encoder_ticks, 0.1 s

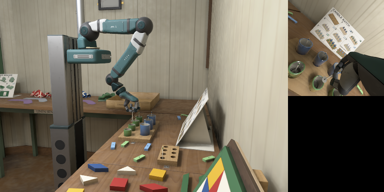R joints 12 81 139 -81 0, 323 -41 131, 6 -1 -100, 98 -21 6, 0, tips 17 38 106, 20 51 107, 6 44 64. Torso joints 977. Base. Camera 534 -1296 456, -11 98 -17, 99 11 0
2187,2971,3632,1130,2047,0,17,38,106,20,51,107,6,44,64,977,0,0,2048

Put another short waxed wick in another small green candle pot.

2168,2999,3617,1116,2053,0,18,40,105,20,49,106,6,45,64,977,0,0,2048
